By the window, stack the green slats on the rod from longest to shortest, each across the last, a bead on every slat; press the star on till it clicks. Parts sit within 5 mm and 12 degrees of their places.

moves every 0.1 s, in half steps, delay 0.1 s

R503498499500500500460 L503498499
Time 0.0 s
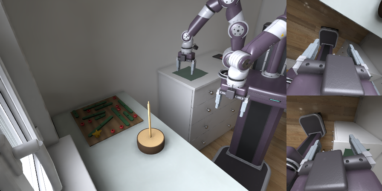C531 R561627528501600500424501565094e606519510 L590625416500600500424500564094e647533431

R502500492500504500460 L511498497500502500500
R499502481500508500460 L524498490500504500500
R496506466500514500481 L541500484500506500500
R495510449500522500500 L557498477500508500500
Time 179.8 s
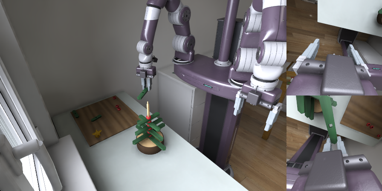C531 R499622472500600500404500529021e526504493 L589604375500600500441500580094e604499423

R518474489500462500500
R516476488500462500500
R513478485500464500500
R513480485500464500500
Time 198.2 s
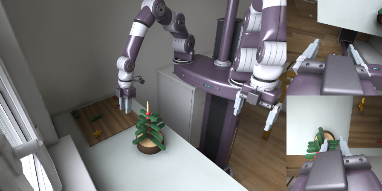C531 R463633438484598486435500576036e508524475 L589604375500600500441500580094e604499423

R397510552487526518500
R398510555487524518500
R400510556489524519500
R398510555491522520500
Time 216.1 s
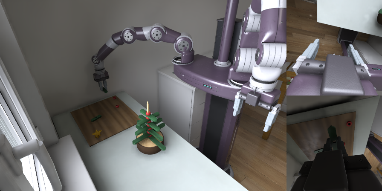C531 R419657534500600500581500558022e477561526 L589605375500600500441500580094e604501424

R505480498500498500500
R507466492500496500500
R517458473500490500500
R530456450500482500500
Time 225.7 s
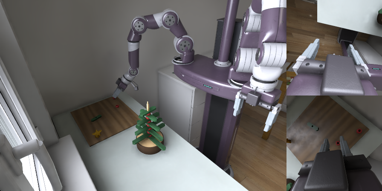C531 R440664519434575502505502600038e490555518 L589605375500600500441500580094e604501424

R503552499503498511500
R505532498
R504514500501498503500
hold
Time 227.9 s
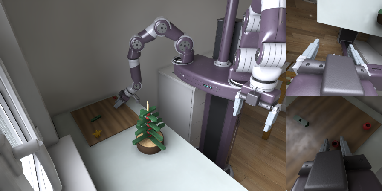C531 R440681519430571502503500600038e487571517 L589605375500600500441500580094e604501424

R502500501
R502498501
R502498501500500500477
hold
hold
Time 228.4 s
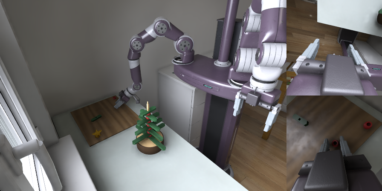C531 R440682519430571502503500600022e487572517 L589605375500600500441500580094e604501424

hold
hold
R502498501499500502492
hold
hold
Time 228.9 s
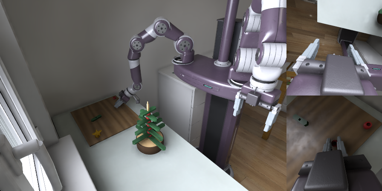C531 R440682519429571502503500600022e487572518 L589605375500600500441500580094e604501424

hold
R501484498
R504468493500498500500
R511456476500494500500
R516446456500488500500
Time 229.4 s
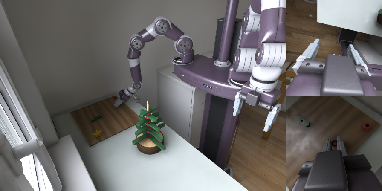C531 R441676517429571501501500600022e488566516 L589605375500600500441500580094e604501424

R523438435500482500500
R527434419500478500500
R529436413500476500500e519438451 Le500502500
R530436411500476500500
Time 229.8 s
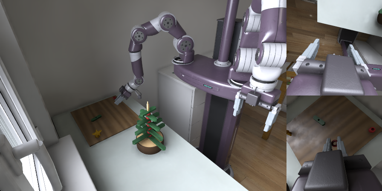C531 R445664503430571492489500599022e492552507 L589605375500600500441500580094e604501424

R530436411500474500500
R534436411498474499500
R536436412498474499500
R538434413497474501500
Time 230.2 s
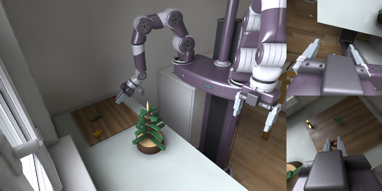C531 R452650484432571480471500596022e500539497 L589605375500600500441500580094e604501424

R543434416498472499500
R546434418500472500500
R550436420500474500500
R555436423498474499500
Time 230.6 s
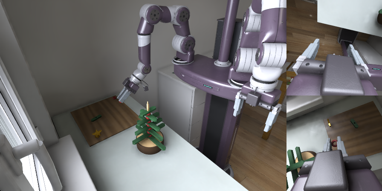C531 R461636466437571468454499589022e512526492 L589605375500600500441500580094e604501424

R559434428498472499500
R564436431498472499500
R570438434498472499500
R574440434498472499500
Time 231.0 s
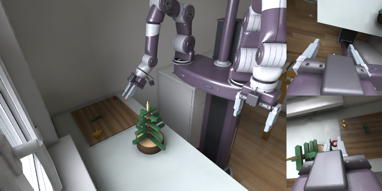C531 R474623451444570456438499578022e526516492 L589605375500600500441500580094e604501424

R577446433501470498500
R577454433501468498500
R572468437498472499500
R563482446498476499500
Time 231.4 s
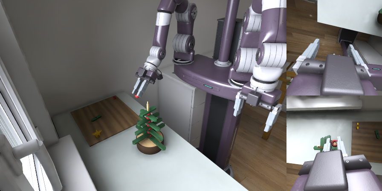C531 R489612437455571446423499563022e536509493 L589605375500600500441500580094e604501424

R545492461499482497500
R528498475498488499500
R513500489
R505500498500498500500
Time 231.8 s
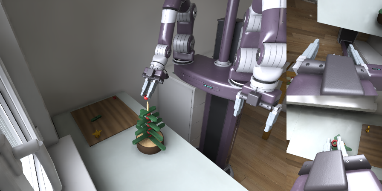C531 R498611429461570441416500555022e538509492 L589605375500600500441500580094e604501424

hold
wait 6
R498498503
hold
hold
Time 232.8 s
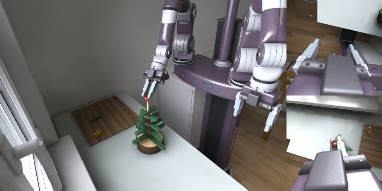C531 R498611429461571441416500554022e538509492 L589605375500600500441500580094e604501424

hold
R502506504
R503512506
R503514506
R502516504
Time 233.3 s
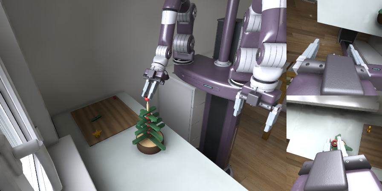C531 R498613430461571441416500554022e537510491 L589605375500600500441500580094e604501424

R500520500
R500522500
R499524502
R501528503
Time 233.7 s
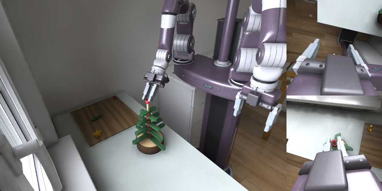C531 R498617430461570441416500554022e535513487 L589605375500600500441500580094e604501424

R501544503
R499560502
R497538501
R502520505501500498514
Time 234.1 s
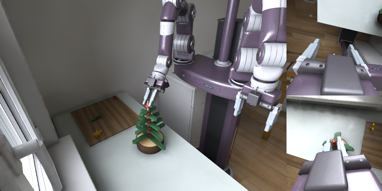C531 R498625429461571441416500554022e532519482 L589605375500600500441500580094e604501424

hold
hold
hold
hold
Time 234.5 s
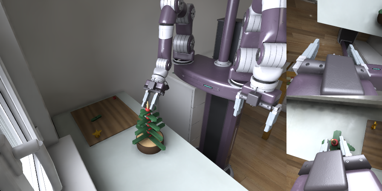C531 R498627430462571441416500554036e531519481 L589605375500600500441500580094e604501424

R500500500
hold
hold
hold
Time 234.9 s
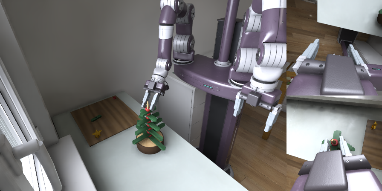C531 R498627430462571441416500554036e531520481 L589605375500600500441500580094e604501424

R501484503
R501466503
R501444503
R497432505
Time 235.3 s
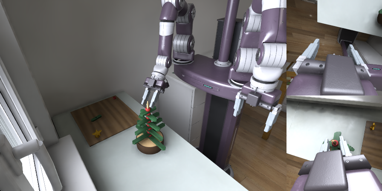C531 R498620430462571441416500554036e534515486 L589605375500600500441500580094e604501424

R474428513503504502500
R448436523508510502500
R423468535512516500500e484478516 Le500502500
R403502542513518501500
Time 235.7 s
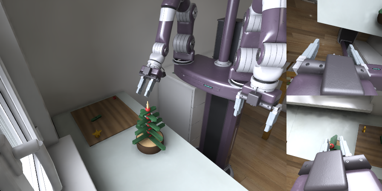C531 R489608434458573447420497559036e536507494 L589605375500600500441500580094e604501424

R397522545513518501500
R396528547514518499500
R397528552514518499500
R401528554514516499500
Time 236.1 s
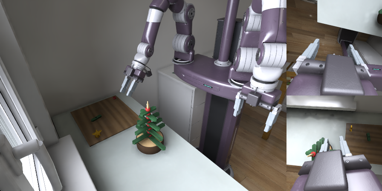C531 R467614444453579460427491568036e524511492 L589605375500600500441500580094e604501424

R404532556514514499500
R406536560515514497500
R409542563514512496500
R414546566512510495500
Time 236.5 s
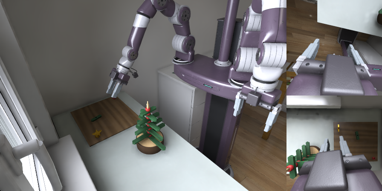C531 R447622455453584473433486573036e511518491 L589605375500600500441500580094e604501424

R420548572512510495500
R426552578512510495500e432542514 Le500502500
R432554579510508494500
R436558581510508494500
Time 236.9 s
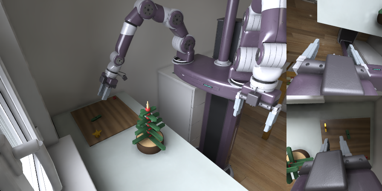C531 R432633469455588483437483576036e497527494 L589605375500600500441500580094e604501424

R439562583508506493500
R445564581508504493500
R449568574505502491500
R455578567501500489500
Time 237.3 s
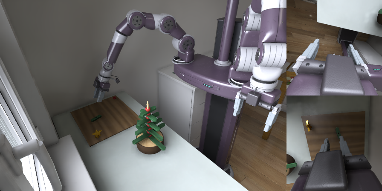C531 R420647485461592489438483577036e486541500 L589605375500600500441500580094e604501424

R467590550494492490500
R480594532487486490500
R492590514484484491500
R501576503486484492500
